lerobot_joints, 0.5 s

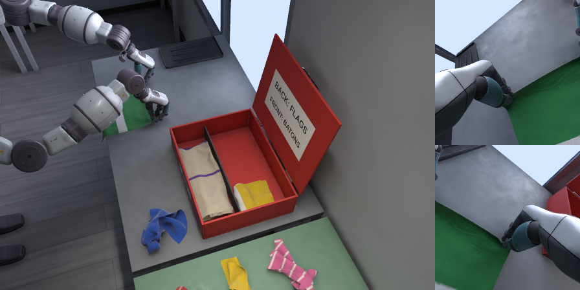R joints 87 14 -40 60 30 -81 26, 961 -113 36, -21 0 -98, 98 -1 -21, 0, tips 21 51 154, 30 66 156, 6 62 155. L joints 112 24 -96 59 73 -59 40, 964 131 37, -21 1 -98, -98 2 21, 0, tips 20 -51 154, 30 -63 155, 6 -62 156. Torso joints 407. Base. Camera 844 -1278 1254, 21 59 -78, 94 -33 0
{"right_j1.pos": 87.3, "right_j2.pos": 13.5, "right_j3.pos": -39.6, "right_j4.pos": 59.9, "right_j5.pos": 30.2, "right_j6.pos": -80.9, "right_j7.pos": 25.5, "right_grip.pos": 0, "right_thumb_x.pos": 20.9, "right_thumb_y.pos": 51.3, "right_thumb_z.pos": 154.3, "right_index_x.pos": 30.5, "right_index_y.pos": 66.2, "right_index_z.pos": 156.0, "right_middle_x.pos": 5.9, "right_middle_y.pos": 61.7, "right_middle_z.pos": 155.3, "left_j1.pos": 112.3, "left_j2.pos": 24.1, "left_j3.pos": -96.4, "left_j4.pos": 59.2, "left_j5.pos": 72.8, "left_j6.pos": -59.1, "left_j7.pos": 40.4, "left_grip.pos": 0, "left_thumb_x.pos": 20.4, "left_thumb_y.pos": -50.8, "left_thumb_z.pos": 154.0, "left_index_x.pos": 30.4, "left_index_y.pos": -62.9, "left_index_z.pos": 155.0, "left_middle_x.pos": 6.0, "left_middle_y.pos": -62.0, "left_middle_z.pos": 155.8, "t1.pos": 406.8, "forward.pos": 0.0, "left.pos": 0.0, "turn_left.pos": 0.0}

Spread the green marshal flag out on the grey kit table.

{"right_j1.pos": 87.5, "right_j2.pos": 13.4, "right_j3.pos": -39.7, "right_j4.pos": 59.6, "right_j5.pos": 30.1, "right_j6.pos": -80.7, "right_j7.pos": 25.4, "right_grip.pos": 0, "right_thumb_x.pos": 23.2, "right_thumb_y.pos": 70.5, "right_thumb_z.pos": 147.9, "right_index_x.pos": 29.2, "right_index_y.pos": 52.0, "right_index_z.pos": 150.9, "right_middle_x.pos": 6.3, "right_middle_y.pos": 55.3, "right_middle_z.pos": 152.2, "left_j1.pos": 112.3, "left_j2.pos": 23.9, "left_j3.pos": -96.3, "left_j4.pos": 58.7, "left_j5.pos": 72.8, "left_j6.pos": -59.0, "left_j7.pos": 40.1, "left_grip.pos": 0, "left_thumb_x.pos": 23.1, "left_thumb_y.pos": -69.4, "left_thumb_z.pos": 147.7, "left_index_x.pos": 29.1, "left_index_y.pos": -50.2, "left_index_z.pos": 150.4, "left_middle_x.pos": 6.6, "left_middle_y.pos": -54.8, "left_middle_z.pos": 152.1, "t1.pos": 406.7, "forward.pos": -0.2, "left.pos": 0.0, "turn_left.pos": 0.0}
